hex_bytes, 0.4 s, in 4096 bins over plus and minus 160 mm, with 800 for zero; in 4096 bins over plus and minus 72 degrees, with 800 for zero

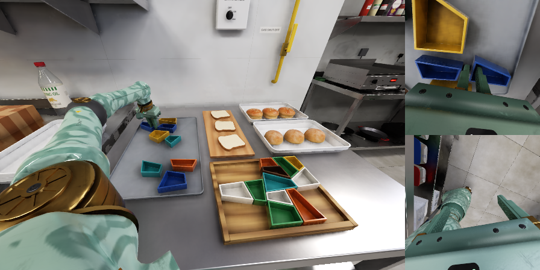R 398 217 -185, 0 100 0, 63 0 -77, 110. L -271 401 687, 6 98 19, -96 0 29, 15. Base. Head 50 34. Camera 1305, 0 56 83, 100 0 0

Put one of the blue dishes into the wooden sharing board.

8008008008008008000008007F9813800800800FF6800800800800800
